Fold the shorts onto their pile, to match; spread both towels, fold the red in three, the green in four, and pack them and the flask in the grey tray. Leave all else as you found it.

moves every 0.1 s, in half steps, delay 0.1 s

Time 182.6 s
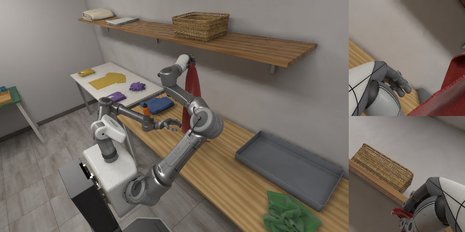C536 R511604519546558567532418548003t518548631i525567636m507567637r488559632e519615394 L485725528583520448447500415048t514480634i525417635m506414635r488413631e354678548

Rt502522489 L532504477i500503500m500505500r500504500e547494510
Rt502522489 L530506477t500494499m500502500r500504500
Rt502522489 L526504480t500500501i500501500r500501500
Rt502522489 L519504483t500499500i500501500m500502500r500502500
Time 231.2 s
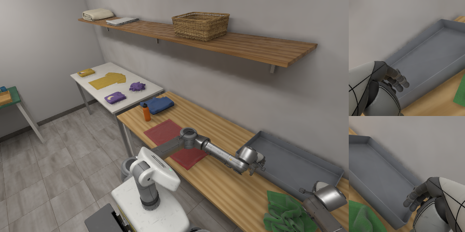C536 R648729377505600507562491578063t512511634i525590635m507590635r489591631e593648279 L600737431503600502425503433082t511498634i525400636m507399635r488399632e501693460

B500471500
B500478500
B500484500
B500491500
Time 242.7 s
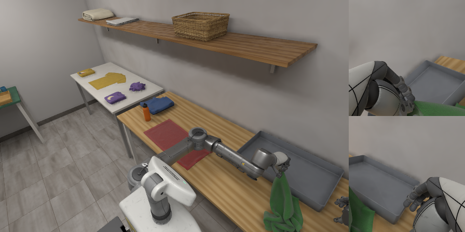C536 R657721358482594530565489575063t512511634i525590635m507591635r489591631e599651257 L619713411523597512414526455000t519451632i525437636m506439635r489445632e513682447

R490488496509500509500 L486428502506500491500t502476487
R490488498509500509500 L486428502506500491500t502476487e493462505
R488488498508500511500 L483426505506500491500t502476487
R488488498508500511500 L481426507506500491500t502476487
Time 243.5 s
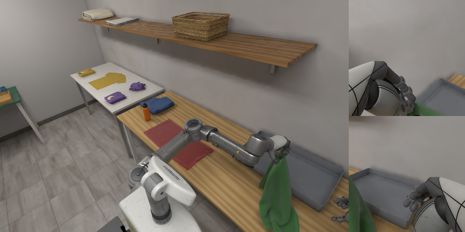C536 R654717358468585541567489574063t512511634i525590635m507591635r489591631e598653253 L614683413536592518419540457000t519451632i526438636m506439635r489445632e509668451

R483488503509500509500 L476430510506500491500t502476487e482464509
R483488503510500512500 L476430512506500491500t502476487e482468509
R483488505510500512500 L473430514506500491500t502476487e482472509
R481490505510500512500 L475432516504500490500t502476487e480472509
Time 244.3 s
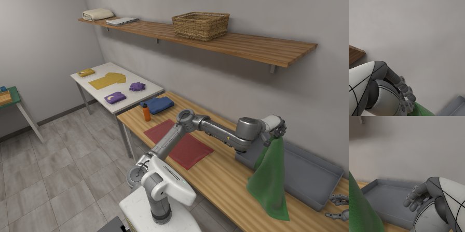C536 R648713360457574552568490572063t512511634i525590635m507591635r489591631e598655251 L605655419548584525425553461000t519450632i526438636m506439635r489445632e500655455

R474492508512506516500 L471440518506498491500t502476487
R470494507513508518500e498518488 L467444519506498489500t502476487
R466494511515510519500e497522483 L464446523506498489500t502476487
R461494514515512519500e496520485 L459446526506496489500t502476487
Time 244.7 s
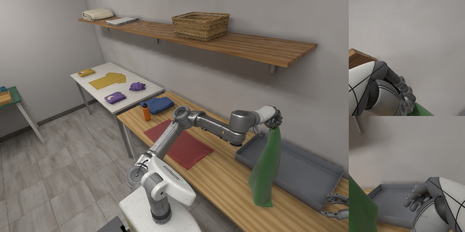C536 R643712362451564559572491569063t512511634i525590635m507591635r489591631e597657249 L600644423553580528430560463000t519450632i526438636m506439635r489445632e495651458

R456492519515512519500e496516487 L457448529506496491500t502476487
R452494523515512519500e498516489 L454450533506498491500t502476487
R448494524515512519500e499516492 L454450535506498489500t502476487
R447494526516510517500e499518492 L452452537506496489500t502476487
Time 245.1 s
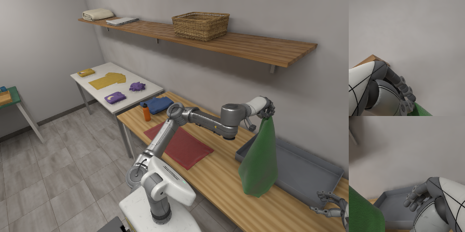C536 R635710365449551569578494562063t512511634i525590635m507591635r489591631e595660245 L592633429558575533435567464000t519450632i526438636m506439635r489445632e488648461

R445496528515510519500e501520494 L450454536506496489500t502476487
R449496524514510516500e502514498 L454458533506498491500t502476487
R458496520510508514500e504512501 L463466526503498492500t502476487
R473494514507504507500e504512501 L475480516t502476487
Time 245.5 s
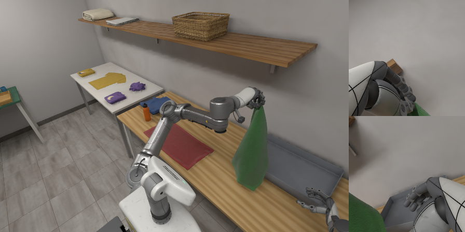C536 R624709371449537578583499555063t512511634i525590635m507591635r489591631e595663243 L584624436563569537441573465000t519450632i526438636m506439635r489445632e479646466

R487498506503502505500 L489490506t502476487
Lt502476487
R498498500500500500500 Lt502476487
Lt502476487
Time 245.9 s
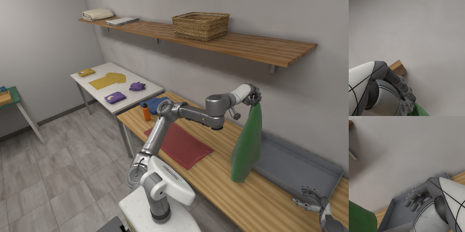C536 R621709373450532580585500553063t512511634i525590635m507591635r489591631e595664243 L581621438564567537442574465000t519450632i526438636m506439635r489445632e477646467

L494498501t502476487
Lt502476487
Lt502476487
R496496501 L494498501t502476487
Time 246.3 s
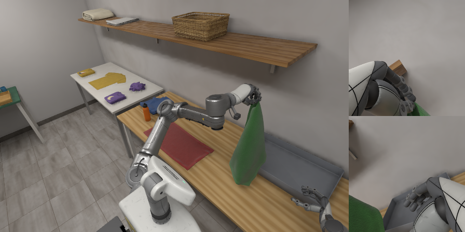C536 R621709373450533580585500553063t512511634i525590635m507591635r489591631e595664243 L581621438564567538442574465000t519450632i526439636m506439635r489445632e476646467

Lt502476487
Lt502476487
Lt502476487
Lt502476487
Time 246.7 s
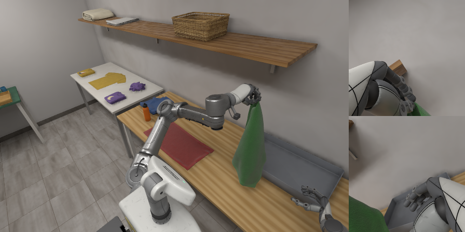C536 R621709373450533580585500553063t512511634i525590635m507591635r489591631e595663243 L581621438564567538442574465000t519450632i526439636m506439635r489445632e476646467

R496498499 Lt502476487
Lt502476487
Lt502476487
Lt502476487
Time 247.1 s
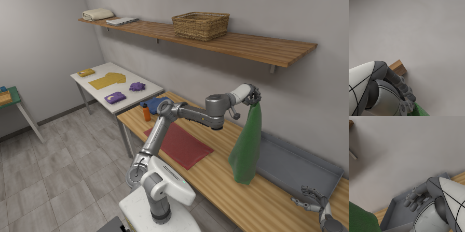C536 R621709373450533580585500553063t512511634i525590635m507591635r489591631e595663243 L581621438564567538442574465000t519450632i526439636m506439635r489445632e476646467

Lt502476487
Lt502476487
Lt502476487
Lt502476487
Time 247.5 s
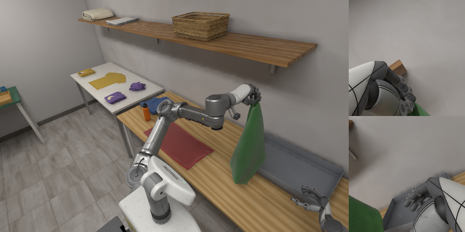C536 R621709373450533580585500553063t512511634i525590635m507591635r489591631e595663243 L581621438564567538442574465000t519450632i526439636m506439635r489445632e476646467

Lt502476487
Lt502476487
Lt502476487
Lt502476487
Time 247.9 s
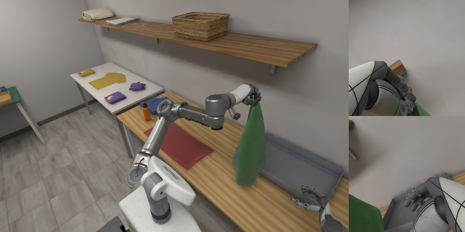C536 R621709373450533580585500553063t512511634i525590635m507591635r489591631e595663243 L581621438564567538442574465000t519450632i526439636m506439635r489445632e476646467

Lt502476487
Lt502476487
Lt502476487
Lt502476487
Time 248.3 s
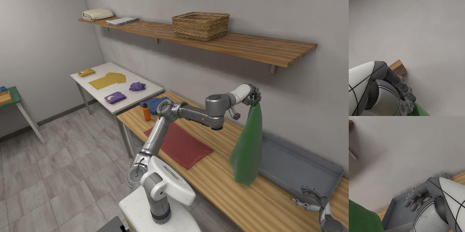C536 R621709373450533580585500553063t512511634i525590635m507591635r489591631e595663243 L581621438564567538442574465000t519450632i526439636m506439635r489445632e476646467

Lt502476487
Lt502476487
Lt502476487
Lt502476487
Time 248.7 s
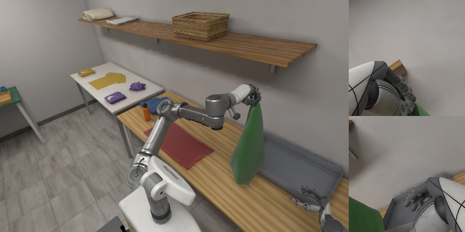C536 R621709373450533580585500553063t512511634i525590635m507591635r489591631e595663243 L581621438564567538442574465000t519450632i526439636m506439635r489445632e476646467

Lt502476487
Lt502476487
Lt502476487
Lt502476487
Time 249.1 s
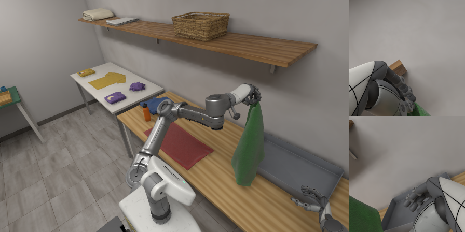C536 R621709373450533580585500553063t512511634i525590635m507591635r489591631e595663243 L581621438564567538442574465000t519450632i526439636m506439635r489445632e476646467

Lt502476487
Lt502476487
Lt502476487
Lt502476487
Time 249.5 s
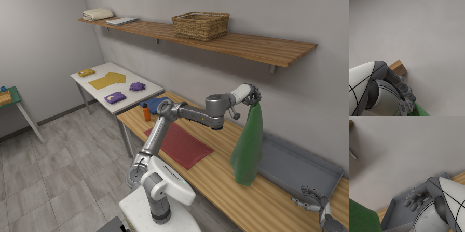C536 R621709373450533580585500553063t512511634i525590635m507591635r489591631e595663243 L581621438564567538442574465000t519450632i526439636m506439635r489445632e476646467

Lt502476487
Lt502476487
Lt502476487
Lt502476487
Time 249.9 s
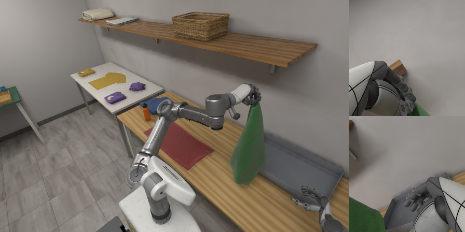C536 R621709373450533580585500553063t512511634i525590635m507591635r489591631e595663243 L581621438564567538442574465000t519450632i526439636m506439635r489445632e476646467

Lt502476487
Lt502476487
Lt502476487
Lt502476487
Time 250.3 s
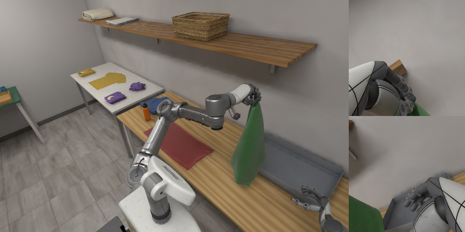C536 R621709373450533580585500553063t512511634i525590635m507591635r489591631e595663243 L581621438564567538442574465000t519450632i526439636m506439635r489445632e476646467

Lt502476487
Lt502476487
Lt502476487
Lt502476487
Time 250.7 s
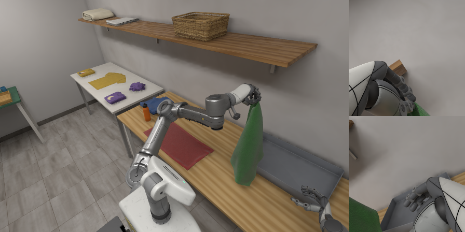C536 R621709373450533580585500553063t512511634i525590635m507591635r489591631e595663243 L581621438564567538442574465000t519450632i526439636m506439635r489445632e476646467

Lt502476487
Lt502476487
Lt502476487
Lt502476487
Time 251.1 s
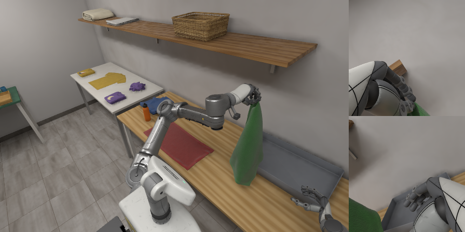C536 R621709373450533580585500553063t512511634i525590635m507591635r489591631e595663243 L581621438564567538442574465000t519450632i526439636m506439635r489445632e476646467

Lt502476487
Lt502476487
Lt502476487
Lt502476487
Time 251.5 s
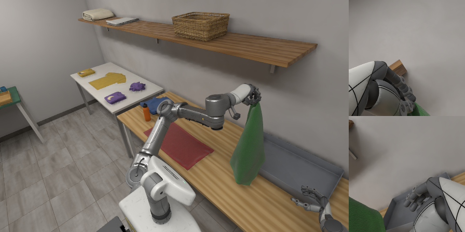C536 R621709373450533580585500553063t512511634i525590635m507591635r489591631e595663243 L581621438564567538442574465000t519450632i526439636m506439635r489445632e476646467

Lt502476487
Lt502476487
Lt502476487
Lt502476487
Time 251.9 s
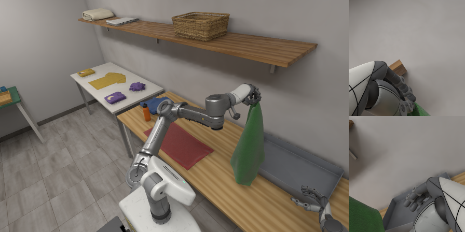C536 R621709373450533580585500553063t512511634i525590635m507591635r489591631e595663243 L581621438564567538442574465000t519450632i526439636m506439635r489445632e476646467

Lt502476487
Lt502476487
Lt502476487
Lt502476487
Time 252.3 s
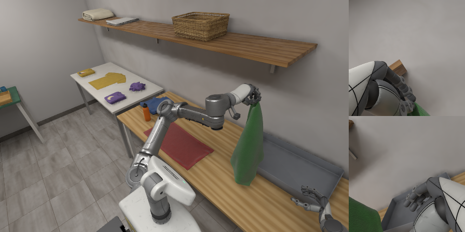C536 R621709373450533580585500553063t512511634i525590635m507591635r489591631e595663243 L581621438564567538442574465000t519450632i526439636m506439635r489445632e476646467

Lt502476487
Lt502476487
Lt502476487
Lt502476487
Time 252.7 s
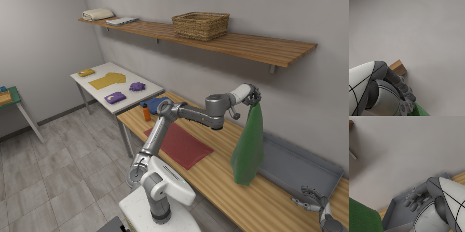C536 R621709373450533580585500553063t512511634i525590635m507591635r489591631e595663243 L581621438564567538442574465000t519450632i526439636m506439635r489445632e476646467

Lt502476487
Lt502476487
Lt502476487
Lt502476487
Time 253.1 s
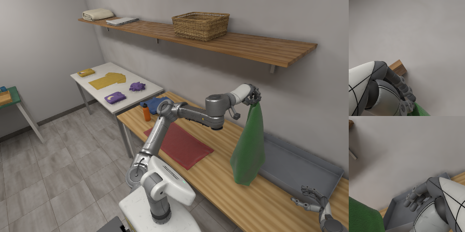C536 R621709373450533580585500553063t512511634i525590635m507591635r489591631e595663243 L581621438564567538442574465000t519450632i526439636m506439635r489445632e476646467

Lt502476487
Lt502476487
Lt502476487
Lt502476487
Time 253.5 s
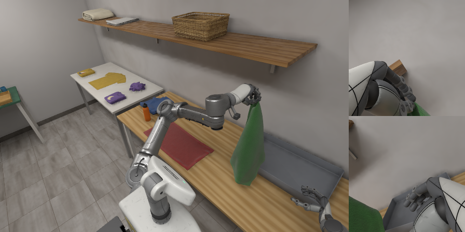C536 R621709373450533580585500553063t512511634i525590635m507591635r489591631e595663243 L581621438564567538442574465000t519450632i526439636m506439635r489445632e476646467

Lt502476487
Lt502476487
Lt502476487
Lt502476487
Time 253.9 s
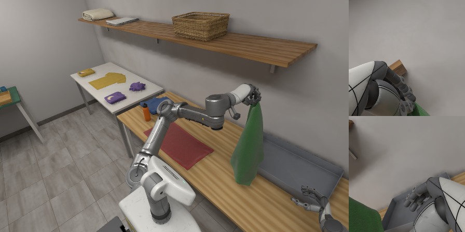C536 R621709373450533580585500553063t512511634i525590635m507591635r489591631e595663243 L581621438564567538442574465000t519450632i526439636m506439635r489445632e476646467

Lt502476487
Lt502476487
Lt502476487
Lt502476487
Lt502476487
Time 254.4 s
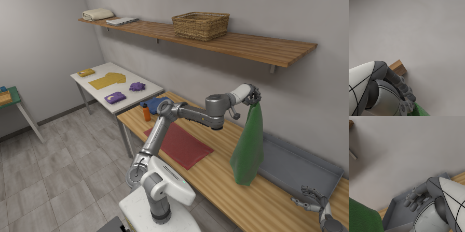C536 R621709373450533580585500553063t512511634i525590635m507591635r489591631e595663243 L581621438564567538442574465000t519450632i526439636m506439635r489445632e476646467

Lt502476487
Lt502476487
Lt502476487
Lt502476487
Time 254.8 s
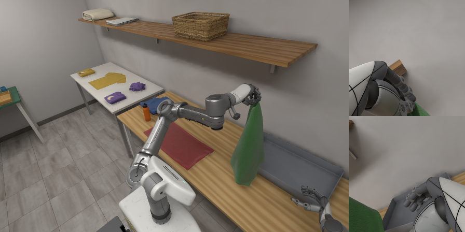C536 R621709373450533580585500553063t512511634i525590635m507591635r489591631e595663243 L581621438564567538442574465000t519450632i526439636m506439635r489445632e476646467

Lt502476487
Lt502476487
Lt502476487
Lt502476487
Lt502476487
L494498501500498498500t502476487
L493496503500492498500t502476487
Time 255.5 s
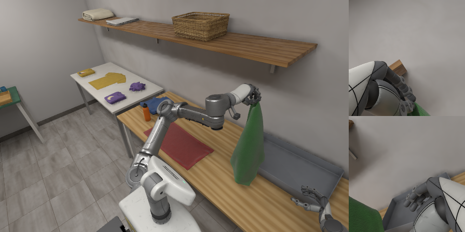C536 R621709373450533580585500553063t512511634i525590635m507591635r489591631e595663243 L581621438564567538442574465000t519450632i526439636m506439635r489445632e476646467

R496498499500498500500 L491492505500486500500t502476487
R496498497500496500500 L489488504500480502500t502476487e513476484
R496500497502494500500 L487488504500478502500t502476487
R494500497e504524499 L487490506500476500500t502476487
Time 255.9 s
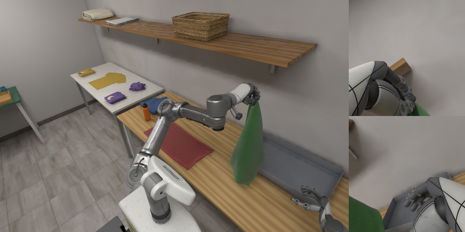C536 R621709373449533579584500554063t512511634i525590635m507591635r489591631e595664242 L580620440560567543445574460000t519451632i526439636m506439635r489445632e478643465

R494500499500496500500e503524496 L489490506500476500500t502476487
R494498499500496500500e503524496 L489488508500476500500t502476487
R494500499500494500500e504520501 L487488508500476502500t502476487
R496500499502496500500e504520501 L487490508500476502500t502476488
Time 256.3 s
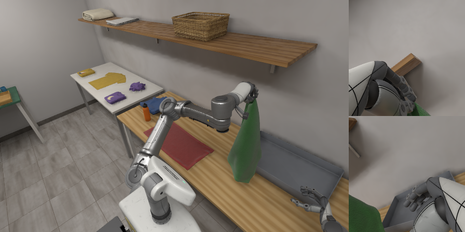C536 R620709372446532578582500557063t512511634i525590635m507591635r489591631e595668241 L578618441552568552453574452000t519450632i526439636m506439635r489445632e481639461

R494498499502496500500e504520501 L489492508498476502500t502476488
R496498497500496500500e504520501 L487490508498476500500t502476487
R494500497500494500500 L487492508500476500500t502476487e516478476
L487490508500476500500t502476487m500510495e506466475
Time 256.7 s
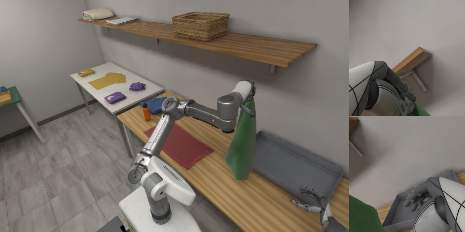C536 R620709372443532576580500560063t512511634i525590635m507591635r489591631e595671241 L576617443542569559461573443000t519450632i526439636m506439635r489445632e485635457

R494500499502496500500 L489490508500476502500t502476487e501458472
R494498499502496500500e504524501 L487492508500476502500t502476487e499458469
R494500497500496500500e504526501 L486492510500476500500t502476487e501464470
R496500497500496500500 L489492508498476500500t502476487e499458467
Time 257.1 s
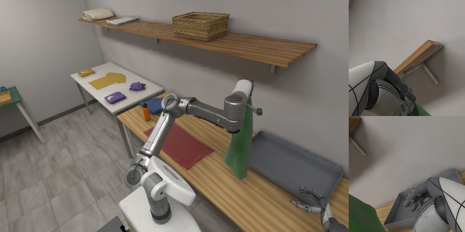C536 R619710372441531574578500562063t512511634i525590635m507591635r489591631e595675240 L573616446531569565470572437000t519450632i526439636m506439635r489445632e485627451

R496498499500496500500 L488492510498476500500t502476487e492448460
R496498499500494500500e504524503 L486494510498478500500t502476488e489444456
R494498499e504528501 L484494510498478500500t502476488e489448454
R494500497502496500500e502528500 L486492510498476500500t502476487e496452451
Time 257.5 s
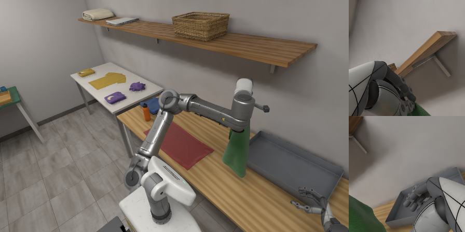C536 R619710371438531572576500565063t512511634i525590635m507591635r489591631e595678240 L571615448519570569481572433000t519450632i526439636m506439635r489445632e483617444

R494500499502496500500e504524503 L488492510498476500500t502476487e502458450
R496500499502496500500e504524503 L488492510498476500500t502476487e504464450
R496500499500496500500e504524503 L488494510498478500500t502476487e506468450
R496498499500496500500e504524503 L486494512498478500500t502476487e508472451
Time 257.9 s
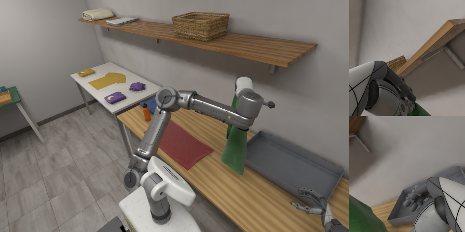C536 R618711371436530571574500567063t512511634i525590635m507591635r489591631e595682240 L569614450508571570493571429000t519450632i527439636m506439635r489445632e482608434

R494498499500496500500e502524502 L486494512496478499500t502476487e512478451
R494498497500496500500e501526504 L486494512496476499500t502476487e516482452
R494500497500496500500e503524505 L486496510498476500500t502476487e520484453
R496500499502496502500e503520507 L486496510498476500500t502476487e522488453
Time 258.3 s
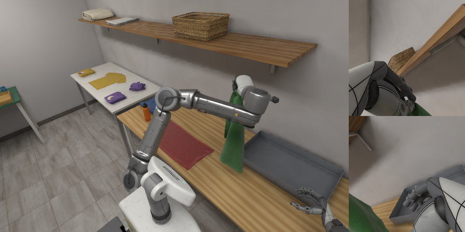C536 R618711371434530569572500569063t512511634i525590635m507591635r489591631e595686240 L566613453496573569505569428000t519450632i527439636m506439635r489445632e483602424

R496500499502496500500 L486494512498478500500t502476487e524492453
R494498499500494500500 L486496514498478500500t502476487e525496455
R494498499500494500500 L486494514498476500500t502476487e529498456
R494498499e503522507 L486496512498476500500t502476488e533502457
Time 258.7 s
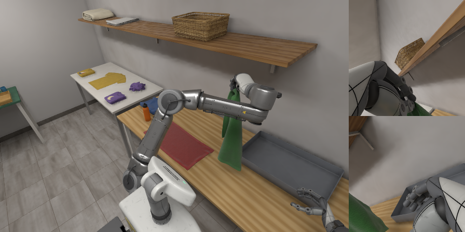C536 R618711370431529567570500572063t512511634i525590635m507591635r489591631e595689240 L564613455485574566517568428000t519450632i527439636m506439635r489445632e486600415

R496500499500496500500e501526504 L488496510500480500500t502476488e530506462
R496500497e501526504 L491498509500484500500t502476487e527510472
R496498499 L491498505500490500500t502476487i495520491e521508483
Lt502476487r500501500e513506492
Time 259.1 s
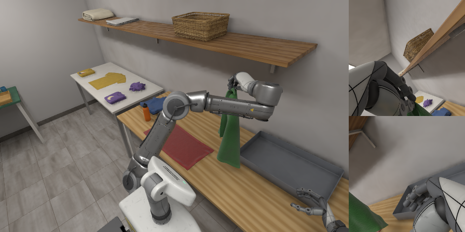C536 R617711370429529565568500574063t512511634i525590635m507591635r489591631e595693240 L562612457475574562528567431000t519450632i527439636m506439635r489445632e491600408

Lt502476487
Lt502476487
Lt502476487
Lt502476487
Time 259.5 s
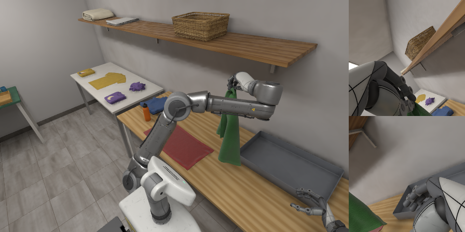C536 R617711370429529565568500574063t512511634i525590635m507591635r489591631e595693240 L561612457474574562529567432000t519450632i527439636m506439635r489446632e492600407

Lt502476487
L496498499t502476487
L496498499t502476487
Lt502476487
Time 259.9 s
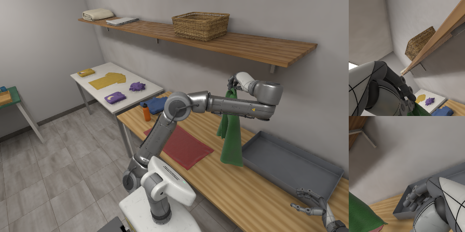C536 R617711370429529565568500574063t512511634i525590635m507591635r489591631e595693240 L562612457474574562529567432000t519450632i527439636m506439635r489446632e492600407

Lt502476487
Lt502476487
Lt502476487
Lt502476487
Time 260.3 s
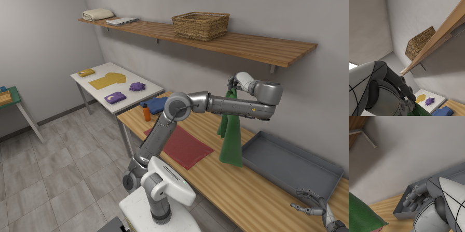C536 R617711370429529565568500574063t512511634i525590635m507591635r489591631e595693240 L562612457474574562529567432000t519450632i527439636m506439635r489446632e492600407

Lt502476487
Lt502476487
Lt502476487
Lt502476487
